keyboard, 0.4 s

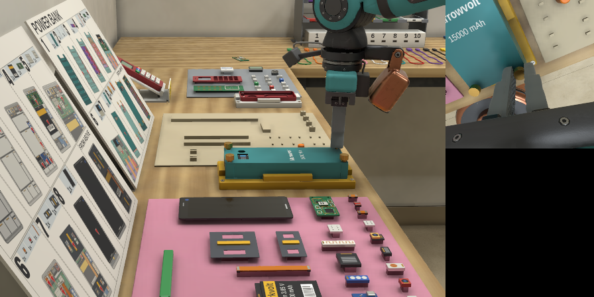R 195 329 1054, 0 100 0, 17 0 98, 12. Camera 1208, 0 31 95, 100 -1 0

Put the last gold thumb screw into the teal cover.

> a1 z15
